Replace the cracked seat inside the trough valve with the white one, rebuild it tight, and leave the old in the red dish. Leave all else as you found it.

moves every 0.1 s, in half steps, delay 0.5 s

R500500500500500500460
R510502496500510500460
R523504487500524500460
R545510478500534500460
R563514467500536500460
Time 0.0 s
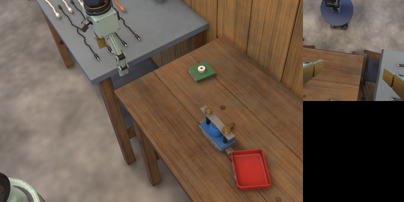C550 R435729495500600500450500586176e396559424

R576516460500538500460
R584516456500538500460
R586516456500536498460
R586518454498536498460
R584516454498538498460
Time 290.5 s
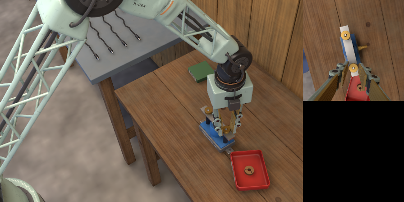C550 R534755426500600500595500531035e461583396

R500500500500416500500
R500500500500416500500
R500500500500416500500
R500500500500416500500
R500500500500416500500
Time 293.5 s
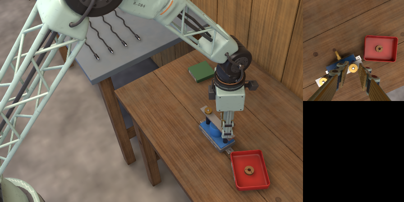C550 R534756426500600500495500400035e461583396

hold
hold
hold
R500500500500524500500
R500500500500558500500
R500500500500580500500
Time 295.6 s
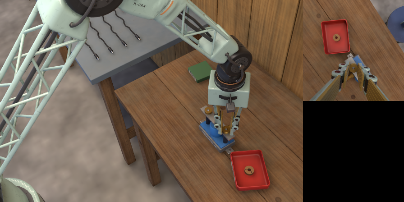C550 R534756427500600500407500536024e461583396

R500500500500542500500
R500500500500530500500
R500500500500528500500
R500500500500528500500
R500500500500528500500
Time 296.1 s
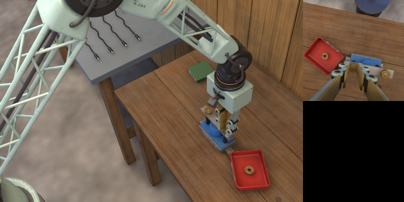C550 R534756427500600500457500590024e461583396

R500500500500528500500
R500500500500528500500
R500500500500528500500
R500500500500528500500
R500500500500528500500
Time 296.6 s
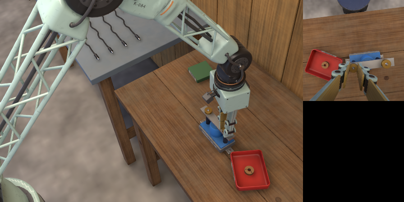C550 R534756427500600500481500598024e461583396

R500500500500528500500
R500500500500536500500
R500500500500556500500
R500500500500576500500
R500500500500584500500
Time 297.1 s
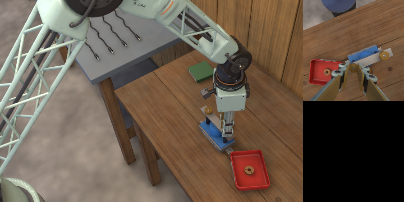C550 R534756427500600500504500600024e461583396

R500500500500580500500
R500500500500562500500
R500500500500544500500
R500500500500528500500
R500500500500518500500
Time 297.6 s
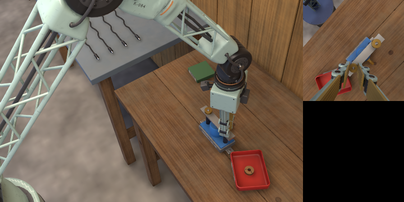C550 R534756427500600500556500583024e461583396

R500500500500512500500
R500500498500512500500
R500500498500512500500
R500500500500514500500
R500500500500514500500
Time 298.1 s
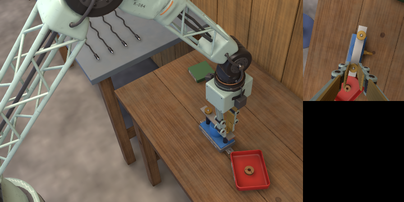C550 R534756427500600500583500556024e461583396

R500500500500514500500
R500500498500514500500
R500500498500514500500
R500500500500514500500
R500500500500496500500
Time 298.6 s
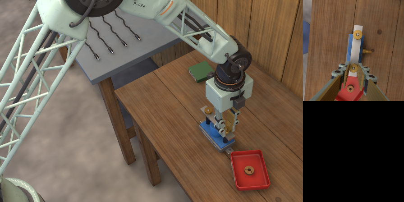C550 R534756427500600500588500547024e461583396

hold
hold
hold
hold
R500500500500526500500
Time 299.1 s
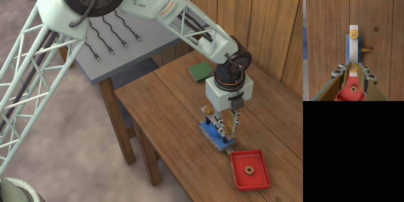C550 R534756427500600500592500540024e461583396

R500500500500548500500
R500500500500540500500
hold
R500500500500506500500
hold
hold
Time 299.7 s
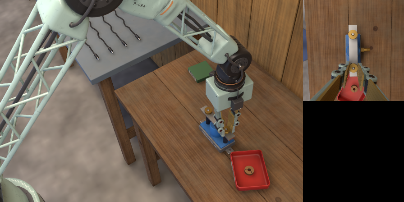C550 R534756427500600500596500527024e461583396

R500500500500504500540
R500500500500504500540
R500500500500504500540
R500500500500502500540
R500500500500500500540
R500500500500500500538
hold
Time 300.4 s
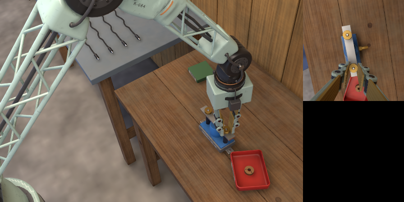C550 R534756427500600500598500521024e461583396

hold
R500496500
R500482500
R500464500
R496438498
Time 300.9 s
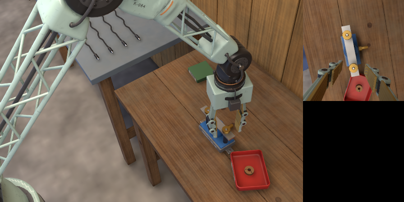C550 R534756427500600500598500520090e461583396

R488420495
R471412487
R457418482
R445430477
R441442475
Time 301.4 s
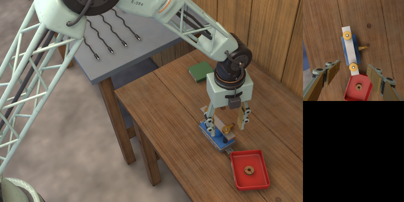C550 R534749427500600500598500520090e457580395

R449458480
R465472486
R482488493
hold
hold
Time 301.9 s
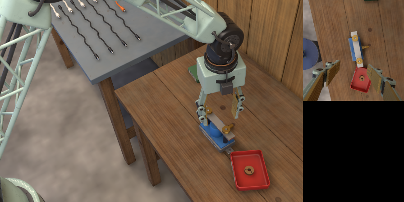C550 R524730422501600501598498520090e440565388

hold
hold
hold
hold
hold
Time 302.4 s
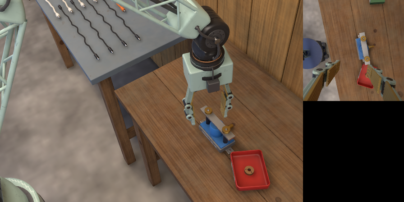C550 R518725420501600500598499520090e436562386

hold
hold
hold
hold
hold
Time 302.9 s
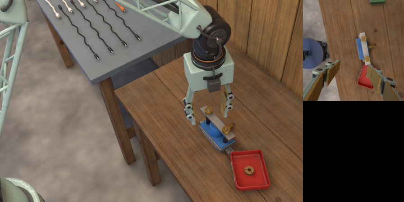C550 R518725420500600500598500520090e436562386

hold
hold
hold
hold
hold
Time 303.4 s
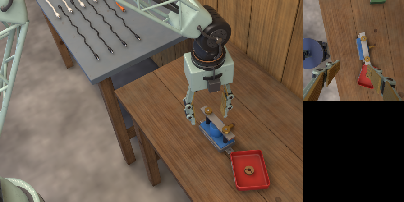C550 R518725420500600500598500520090e436562386

done
